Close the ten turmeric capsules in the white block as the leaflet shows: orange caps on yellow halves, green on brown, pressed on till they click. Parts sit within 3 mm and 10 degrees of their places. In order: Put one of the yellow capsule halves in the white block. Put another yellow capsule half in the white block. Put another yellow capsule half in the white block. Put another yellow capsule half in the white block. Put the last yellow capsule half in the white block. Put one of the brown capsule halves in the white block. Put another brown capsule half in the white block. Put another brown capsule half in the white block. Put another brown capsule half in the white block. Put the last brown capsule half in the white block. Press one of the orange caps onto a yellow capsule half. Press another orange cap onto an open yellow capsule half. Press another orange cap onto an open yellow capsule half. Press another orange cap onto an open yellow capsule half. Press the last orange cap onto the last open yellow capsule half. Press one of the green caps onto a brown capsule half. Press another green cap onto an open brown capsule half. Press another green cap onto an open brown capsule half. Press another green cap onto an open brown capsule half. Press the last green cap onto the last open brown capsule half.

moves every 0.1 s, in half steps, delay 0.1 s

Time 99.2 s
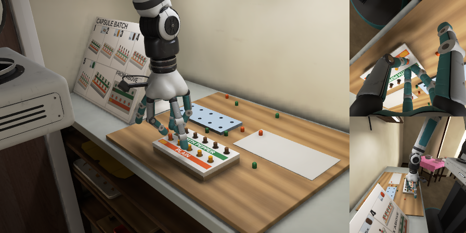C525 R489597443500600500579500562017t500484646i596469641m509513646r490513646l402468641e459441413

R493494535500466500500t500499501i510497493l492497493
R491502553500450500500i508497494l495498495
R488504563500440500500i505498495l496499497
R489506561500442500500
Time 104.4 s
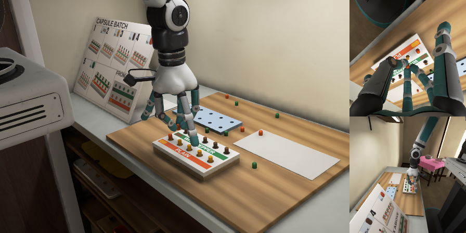C525 R494592436500600500579500562008t500489646i595469643m507510647r492509646l401468640e459438406

R500518498
R499524498
R499524496
R499522496
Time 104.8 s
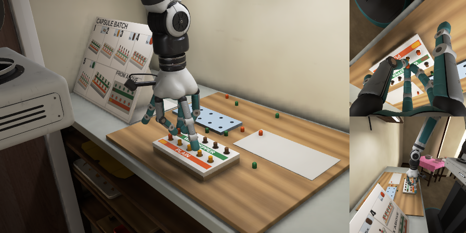C525 R494596436500600500579500562008t500489646i595469643m507510647r492509646l401468640e462441409

R500520498m496493496r505494496
R500514498
R500508498
R499506498
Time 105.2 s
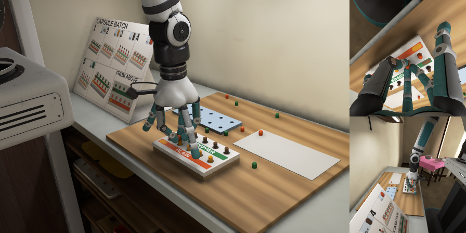C525 R494600436500600500579500562007t500488646i595469643m507509646r493509646l401468640e465443411

Rm497495497r504496497
hold
hold
R497490495
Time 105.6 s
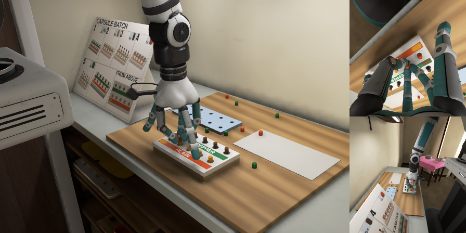C525 R494600436500600500579499562007t500488646i595469643m507508646r493509645l401468640e465443411

R497476495
R499466496
R500460498
R500470498t500509495r502495497
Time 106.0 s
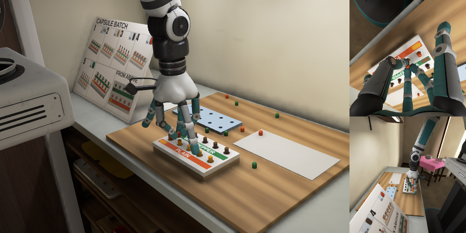C525 R494595436500600500579500562007t500488646i595469643m507509646r493509646l401468640e460439407

R499484498
hold
hold
hold
